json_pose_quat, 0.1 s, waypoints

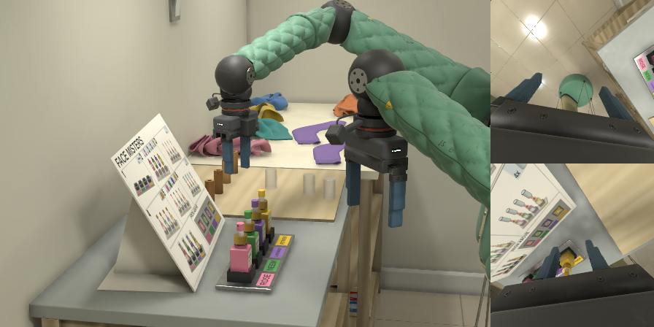R 716 2 157, -1 0 -100, -45 -89 1, 50. L 396 517 236, 0 0 -100, 57 -82 0, 110. Camera 371 1767 642, 18 -95 -26, -98 -18 -1
{"right": {"position": [0.716, 0.002, 0.157], "rotation": [0.002, 0.973, -0.231, -0.003], "gripper": 0.050}, "left": {"position": [0.396, 0.517, 0.236], "rotation": [0.000, -0.955, -0.297, 0.000], "gripper": 0.110}}

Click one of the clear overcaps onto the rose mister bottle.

{"right": {"position": [0.779, -0.068, 0.140], "rotation": [0.000, 0.973, -0.231, 0.002]}, "left": {"position": [0.395, 0.517, 0.236], "rotation": [0.001, -0.957, -0.290, 0.000]}}
